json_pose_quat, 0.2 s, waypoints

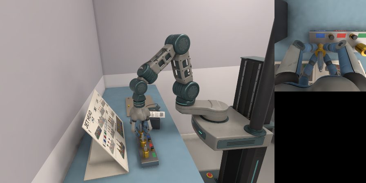R 498 72 72, 1 0 -100, 65 76 1, 26, tips 0 -24 157, 24 0 157, 0 21 157, -21 0 157. Base. Camera 521 764 568, -2 -94 -35, -100 5 -6
{"arm": {"position": [0.498, 0.072, 0.072], "rotation": [0.003, 0.344, 0.939, 0.002], "gripper": 0.026, "thumb": [0.000, -0.024, 0.157], "index": [0.024, 0.000, 0.157], "middle": [0.000, 0.021, 0.157], "ring": [-0.021, 0.000, 0.157]}, "base": [0.000, 0.000, 0.000]}

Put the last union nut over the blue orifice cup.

{"arm": {"position": [0.498, 0.072, 0.069], "rotation": [0.004, 0.345, 0.939, 0.002], "gripper": 0.034, "thumb": [0.000, -0.029, 0.157], "index": [0.029, 0.000, 0.157], "middle": [0.000, 0.028, 0.157], "ring": [-0.027, 0.000, 0.157]}, "base": [0.000, 0.000, -0.001]}
